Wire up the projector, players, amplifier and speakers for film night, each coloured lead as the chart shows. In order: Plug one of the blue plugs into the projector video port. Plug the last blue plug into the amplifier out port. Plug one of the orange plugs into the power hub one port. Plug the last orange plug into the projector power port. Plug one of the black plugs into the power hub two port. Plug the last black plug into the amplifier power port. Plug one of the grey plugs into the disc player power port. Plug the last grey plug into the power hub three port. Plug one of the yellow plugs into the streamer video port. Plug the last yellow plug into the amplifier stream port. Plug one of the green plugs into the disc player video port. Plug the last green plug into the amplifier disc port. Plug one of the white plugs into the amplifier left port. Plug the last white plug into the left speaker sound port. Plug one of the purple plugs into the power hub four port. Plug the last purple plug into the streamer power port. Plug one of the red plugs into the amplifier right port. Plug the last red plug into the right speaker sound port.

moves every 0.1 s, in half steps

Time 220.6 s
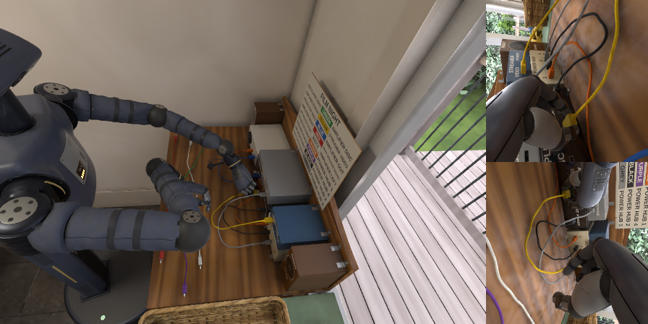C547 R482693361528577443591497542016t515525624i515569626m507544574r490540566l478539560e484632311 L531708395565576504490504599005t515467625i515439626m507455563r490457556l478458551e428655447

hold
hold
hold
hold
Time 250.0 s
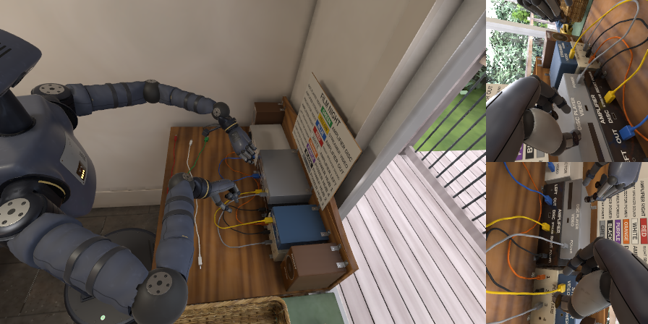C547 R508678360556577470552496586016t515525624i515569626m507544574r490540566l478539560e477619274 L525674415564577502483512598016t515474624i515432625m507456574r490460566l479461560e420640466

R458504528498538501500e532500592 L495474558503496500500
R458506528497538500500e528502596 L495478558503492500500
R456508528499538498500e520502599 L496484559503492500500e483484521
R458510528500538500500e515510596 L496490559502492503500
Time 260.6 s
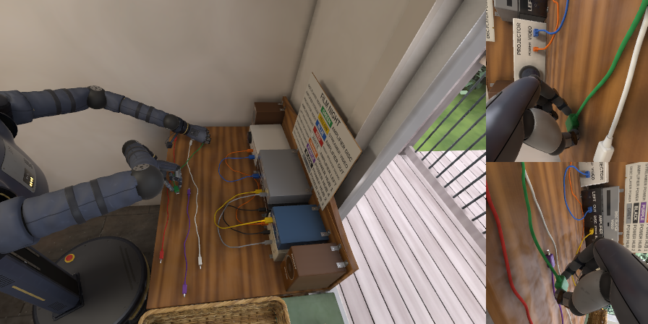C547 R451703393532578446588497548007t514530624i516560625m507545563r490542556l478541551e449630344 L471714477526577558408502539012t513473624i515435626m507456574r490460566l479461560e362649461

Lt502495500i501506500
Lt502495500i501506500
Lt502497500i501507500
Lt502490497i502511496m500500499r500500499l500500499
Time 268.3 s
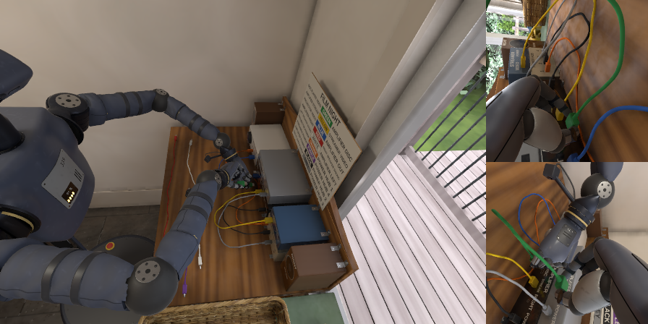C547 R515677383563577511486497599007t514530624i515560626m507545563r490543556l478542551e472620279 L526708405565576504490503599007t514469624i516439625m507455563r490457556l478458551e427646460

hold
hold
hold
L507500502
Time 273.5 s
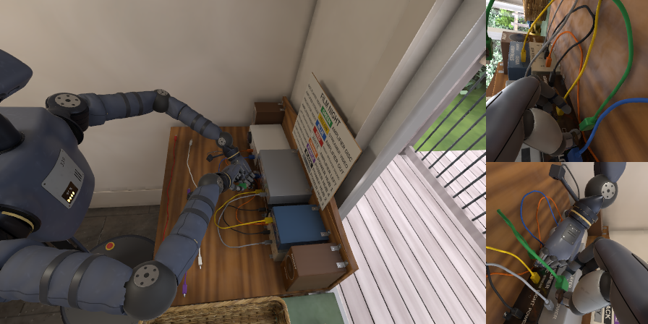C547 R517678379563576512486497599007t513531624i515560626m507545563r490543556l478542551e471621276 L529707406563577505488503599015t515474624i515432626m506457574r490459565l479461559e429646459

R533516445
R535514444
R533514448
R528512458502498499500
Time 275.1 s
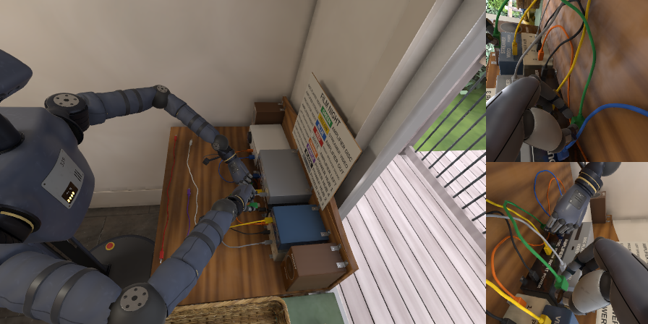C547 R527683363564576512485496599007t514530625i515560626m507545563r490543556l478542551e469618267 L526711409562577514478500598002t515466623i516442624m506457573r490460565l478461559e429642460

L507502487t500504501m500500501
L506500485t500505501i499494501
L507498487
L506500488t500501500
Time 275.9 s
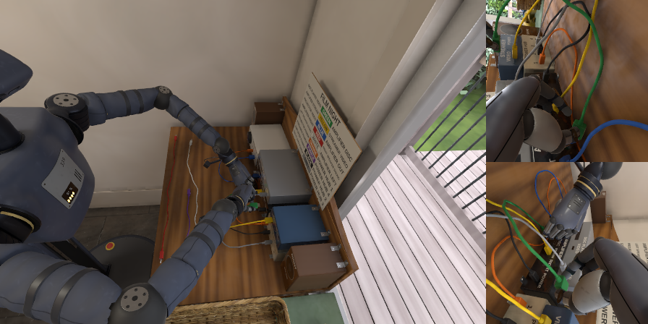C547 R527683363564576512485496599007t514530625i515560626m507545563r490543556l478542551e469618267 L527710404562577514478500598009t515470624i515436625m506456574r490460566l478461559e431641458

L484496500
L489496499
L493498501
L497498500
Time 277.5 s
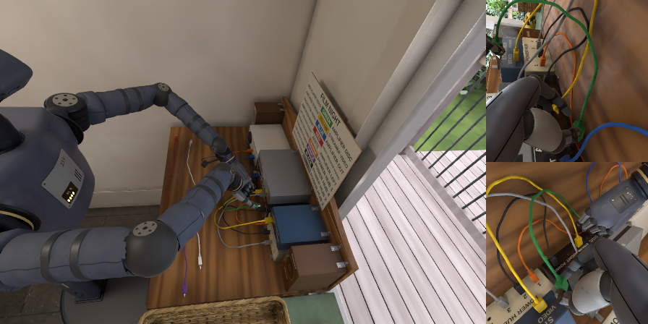C547 R527683364569566469487553583007t514531624i516560626m507545563r490543556l478542551e471608290 L525710404562577514478500598009t515470624i515436625m506456574r490460566l478461559e430639460

R498504504472500497500
R500500503478500495500t502513496
R498500501488500497500
hold
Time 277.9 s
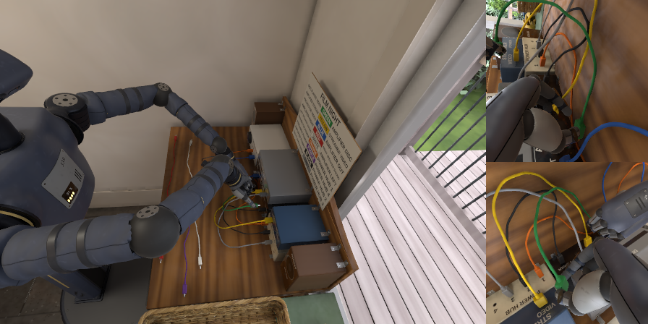C547 R527683364570559460488565575007t514531624i516560625m507545563r490543556l478542551e470608299 L525710404562577514478500598009t515470624i515436625m506456574r490460566l478461559e430639460

hold
hold
L502508499498490501500
L500514497498480501500
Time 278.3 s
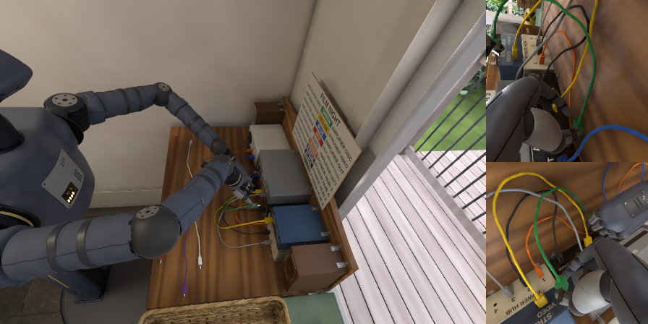C547 R527683364570559461488564576007t514531624i516560625m507545563r490543556l478542551e470608299 L525711404561578516474501596009t515470624i515436625m506456574r490460566l478461559e431638459

L502516493497476500500
L503518495497472500500
L506514498499474498500
L507508502499480498500
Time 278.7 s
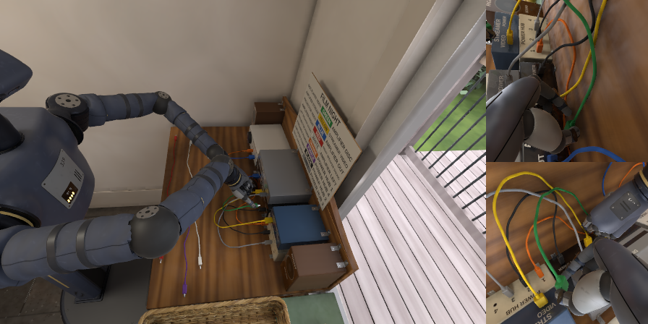C547 R527683364570559461488564576007t514531624i516560625m507545563r490543556l478542551e470608298 L526714404557578526457502590009t515470624i515436625m506456574r490460566l478461559e429647458

L504506502499490498500
L503506500
R502500499 Lt501501500
Li499500501
hold
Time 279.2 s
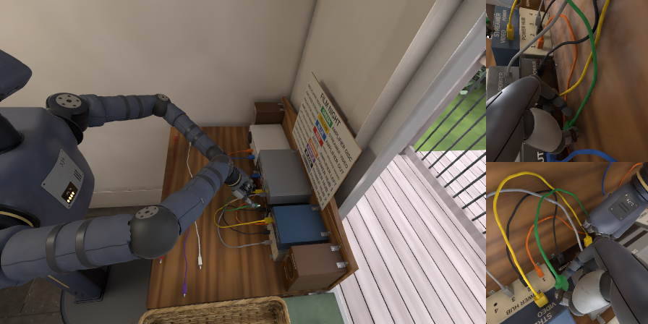C547 R527683364570559461488564576007t514531624i516560625m507545563r490543556l478542551e470608298 L526714404557578527454503589008t514470624i515436625m506456574r490460566l478461559e429650457

L500506500500500500500t502501501
hold
hold
L501506502t502496500i501507499
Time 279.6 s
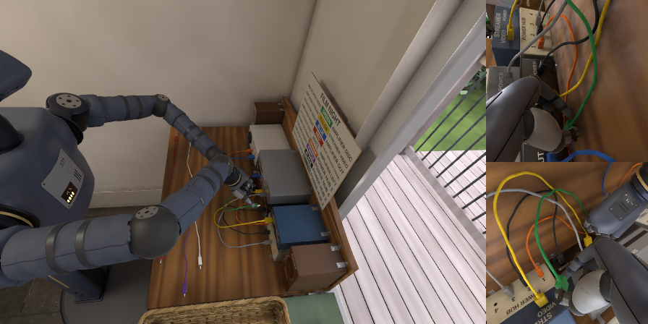C547 R527683364570559461488564576007t514531624i516560625m507545563r490543556l478542551e470608298 L526714404557578527454503589008t514470625i515437626m506457574r490460566l478461559e428650457

L500506503t501495500
Lt501494500i501507500
Lt501494500i500505500
Lt501494500i501506500
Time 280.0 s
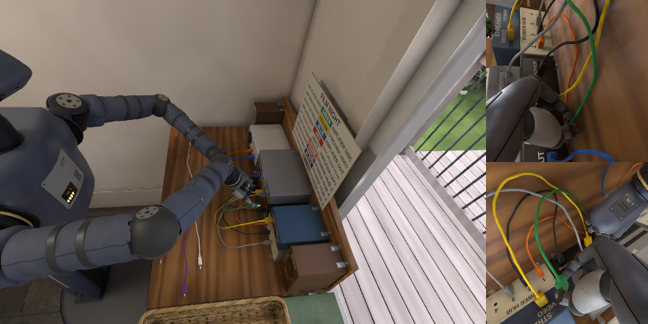C547 R527683364570559461488564576007t514531624i516560625m507545563r490543556l478542551e470608298 L526714404557578527454503589000t514464625i516444626m506457574r490460566l478461559e428650457

Lt501495500i501507499
L500506503501500502500t501496500i501508499
Lt502492498i502510497m500500499
Lt502485495i503517494m500500497r500500497l501500498
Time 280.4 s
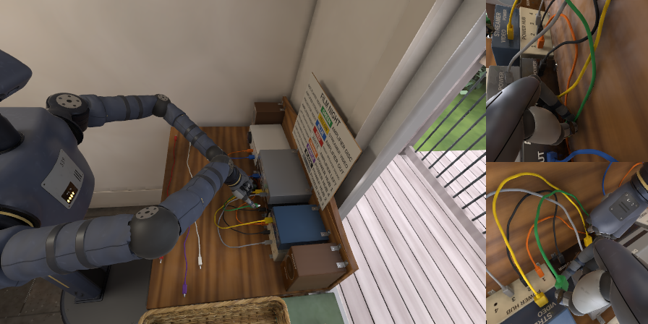C547 R527683364570559461488564576007t514531624i516560625m507545563r490543556l478542551e470608298 L526714404557578527454503589000t514462625i517447626m506457574r490460566l478461559e428650457

Lt503479492i504521491
Lm500500497r500500497l501499497
Lm500500497r500500497
Ri502488497 Lm500500497l500500498
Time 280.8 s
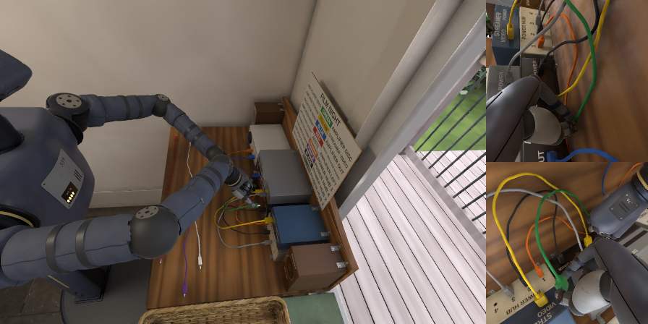C547 R527683364570559461488564576007t514531624i516560625m507545563r490543556l478542551e470608298 L526714404557578527453503588000t514461625i516446626m506456569r490460562l479460556e428650457

R500500500508500501500t502512497i502489497 L500502500m500500497r500500497l500500498
R502500499518502503500t502510497i502490497 L498498501500502500500
R502500496527502504500t501510498 L497490502500510500500m500500497r500499497l500499498
R501498494531500504500t501509498i501490497 L497484502501518502500t502486495i503516494m500500497l500499498
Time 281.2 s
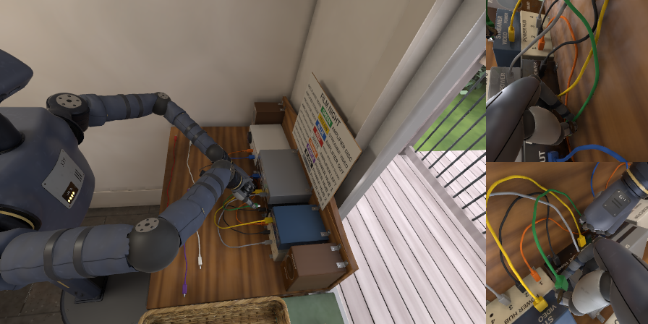C547 R527683364569566469487552584007t514530624i516560626m507545563r490543556l478542551e471609293 L526713404558578525458503591000t514461625i516446626m506456566r490459559l479459553e428648458

R499496496531498504500i501491497 L495480504500522500500t502491497i502511496r500499498l500499498
R499498496529500505500 L495484504500522500500m500499498r499499499
R499498496528500503500 L496486508500520500500t501489497i501512496e514440502
R502498496524500501500 L499488508501520502500t501489497r500499499e510460500
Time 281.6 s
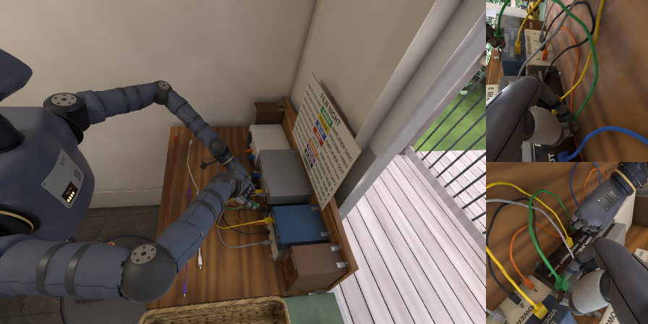C547 R527683364567573484486533593007t514530624i516560626m507545563r490543556l478542551e471612281 L525709406561578516472502596000t514462625i516446626m506455564r490458557l478459552e431636459

R500500497522500503500i501492498r500500501 L498490504500518500500e500494503
R500500497521500504500l501499501 L497490500498518501500t502490497e488524507
R500498497525500503500m500500501e497512467 L497490505498520501500m500500501
R499500496531500504500 L497492505500520500500
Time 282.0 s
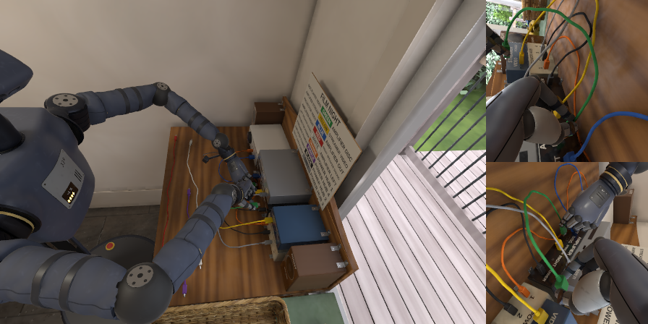C547 R527682364565576498486515598007t514531624i516561626m507545563r490543557l478541551e471615274 L525707406562578507486503599000t514462625i516447626m506455564r490458557l478459552e429639461

R499500493532500505500 L498494504499516498500
R502500493531500504500
R502500496522500503500
hold
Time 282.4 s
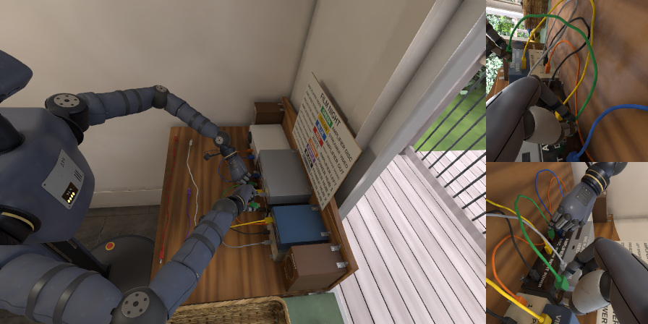C547 R527683363563576512486496599007t514531624i516561626m507545564r490543557l478541552e469621266 L525707406563578503491503600000t514462625i516447626m506455564r490458557l478459552e428642461

hold
Li502510497r500500501
L499500498
L502500496496496495500
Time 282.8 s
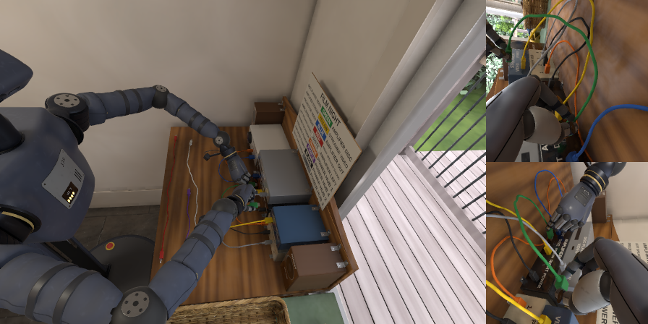C547 R527683363563576512486496599007t514531624i516561626m507545564r490543557l478541552e469621266 L525707406563577503491504600000t515462625i517447626m506455564r490458557l478459552e428642461

L505500496490486487500
L506500501489486486500
L507498502493492491500
L507498502
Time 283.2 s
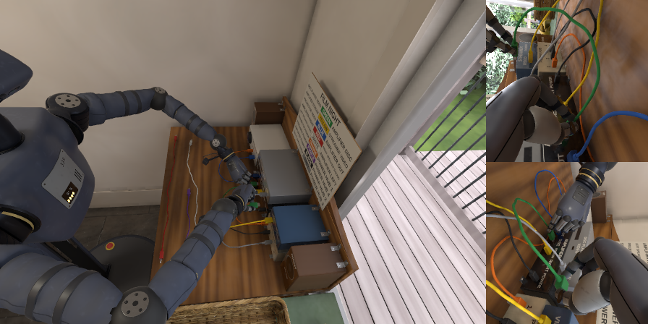C547 R527683364563576512486496599007t514531624i516561626m507545564r490543557l478541552e469621266 L526706406569573503484511598000t515462625i517447626m506455564r490458558l478459552e425645462

hold
hold
R499500498
hold
L500500500
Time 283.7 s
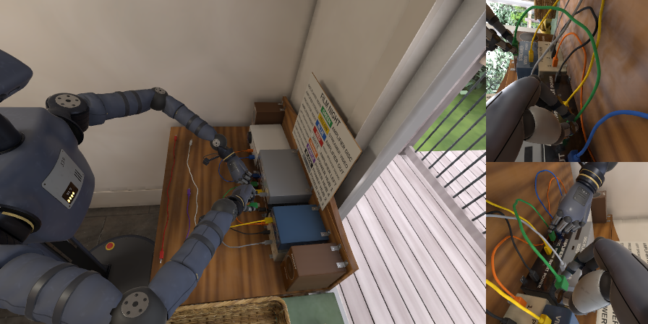C547 R527683363563576512486496599007t514531624i516561626m507545564r490543557l478541552e469621266 L527706406569573503484511598000t515462625i517447626m506455564r490458558l478459552e426645462

L503500500t501489496i501511496m500500499r499499499
L506498501
L506498501
L506498501
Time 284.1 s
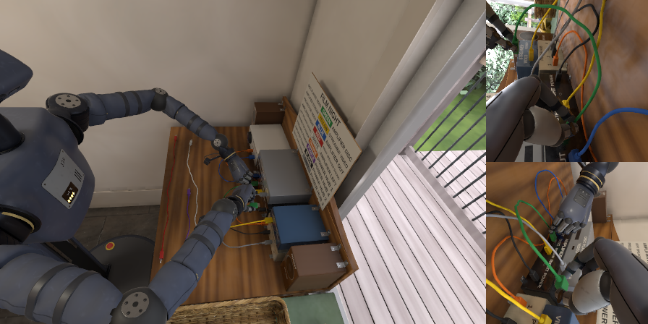C547 R527683363563576512486496599007t514531624i516561626m507545564r490543557l478541552e469621266 L528706406569573503484511598000t515464625i517449625m506455564r490457557l478459552e426646461

L508500501
L510500503t501487497m500500501r500501501
hold
Lt501486496m500500502l501501501
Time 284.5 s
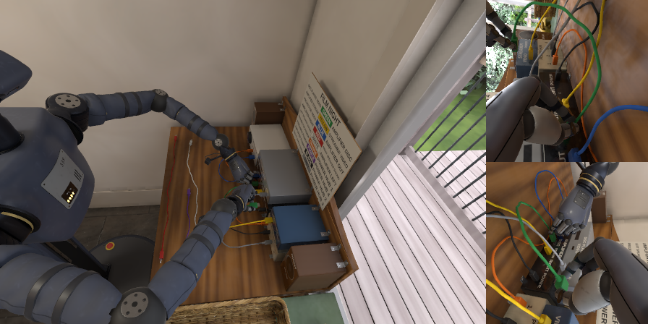C547 R527683363563576512486496599007t514531624i516561626m507545564r490543557l478541552e469621266 L528707406568573503484511598000t515464626i517450625m506455564r490458558l478459552e426647461

Li502509497r500500501
Lt500485496m500501502r500500502l500501502
Lm500501502
L506496501
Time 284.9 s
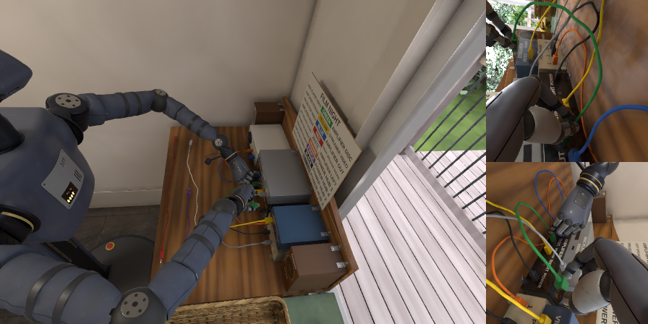C547 R527683363563576512486496599007t514531624i516561626m507545564r490543557l478541552e469621266 L528707406568573503484511598000t516463626i518449626m506456567r490458560l478460554e426647461

L510496500m500500502r500501501l501500501
L516496500
L518496503
L518494506
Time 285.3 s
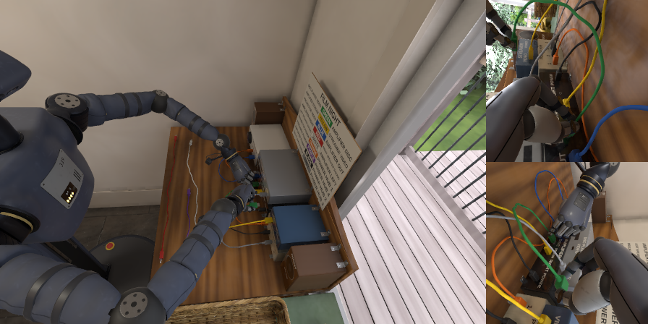C547 R526682363564576512486496599007t514531624i516561626m507545564r490543557l478541552e469621266 L529706406568573503484511598000t517462626i518449626m506456568r490459560l479460555e427647460

hold
L515498506
L514498504
Lt499486496i501508497
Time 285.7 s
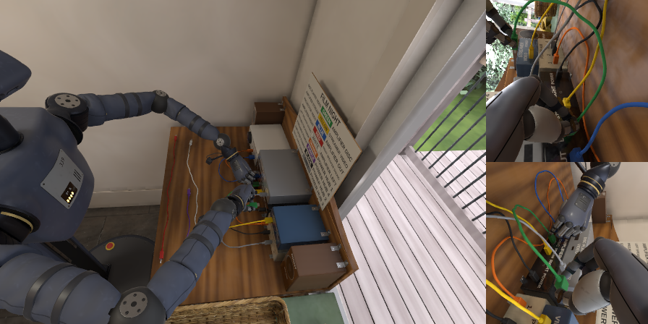C547 R526682363564576512486496599007t514531624i516561626m507545564r490543557l478541552e469621266 L530706406568573503484511598000t517461626i518453624m506456568r490459560l479460555e427647460

Lt499485495i501509496m500500499
Li500509496r500499499l500500499
Lt498487496i499507497
Ll501500500
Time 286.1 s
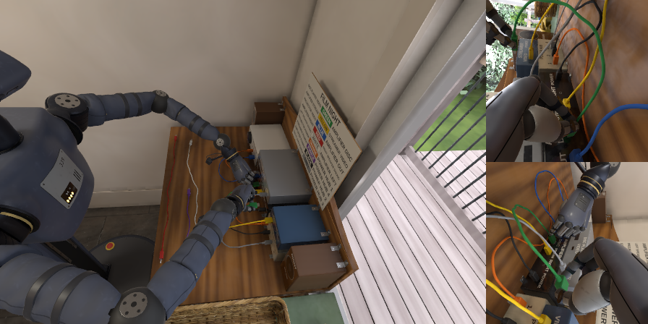C547 R526682363564576512486496599007t514531624i516561626m507545564r490543557l478541552e469621266 L530706406568573503484511598000t516461626i517451625m506456568r490458560l478460554e427647460

Lr500500501l501500501
Li502509497m500500501
Lt498486495i502510496
Lt500485495i502512495m500500499r500500499l500500499
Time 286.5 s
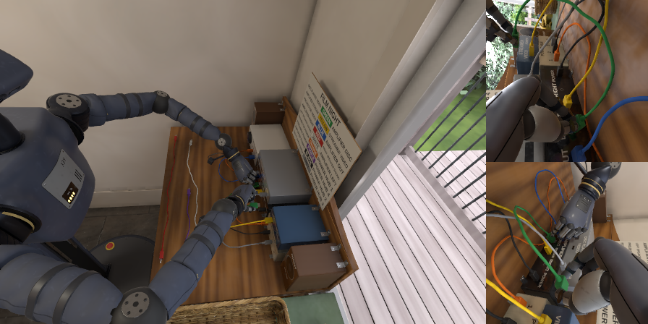C547 R527683363563576512486496599007t514531624i516561626m507545564r490543557l478541552e469621266 L532706407569573503484511598000t515461626i518452625m506456568r490458561l479460555e428647459

Lt500496499i499498501m500500501r500501500l500500501
Li499497501m500500503r500501502l500501502
Lm500500504r500501504l500501503
Lm500500504r500500504l500501503
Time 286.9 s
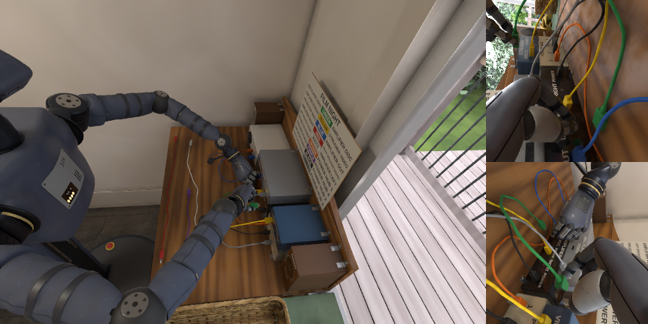C547 R527683363563576512486496599007t514531624i516561626m507545564r490543557l478541552e469621266 L531706407569573503484511598000t515461626i517449625m506456571r490460563l478461557e428647459

Lt501488496i501507497m500500502r500500502
Lt501492498i501504499m500500498r500500498l501499498
Lt501493498m500500498r500500498l501499498
Lt501493498m500500498
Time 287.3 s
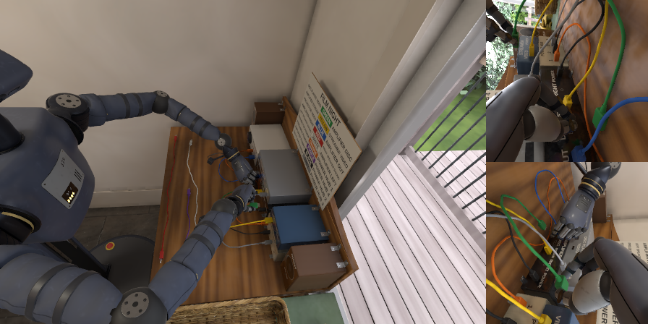C547 R527683363563576512486496599007t514531624i516561626m507545564r490543557l478541552e469621266 L531706407569573503484511598000t515459625i517448626m506456570r490459562l479460556e428647459

Lt500495498i500504499
Lm500500501
Lm500500501r500500501l500500501
hold
Li501503499
Lm500500499r500500499
Lt501495498i501502499r500500499
Lt501498499i500499500m500500501r500500501
Li500498501m500500502r500500502l500500501
